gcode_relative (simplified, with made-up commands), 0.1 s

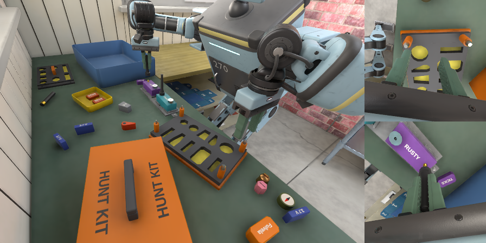R 415 -222 122, 0 1 -100, 86 -51 0, 10. L 384 323 136, 0 0 -100, 100 0 0, 45. Base. Camera 726 498 419, -47 -63 -62, -83 55 7

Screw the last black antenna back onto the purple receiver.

T1 G91 G1 X0.0 Y0.1 Z-2.6 A0.0 B0.0 C-0.2 S0.4
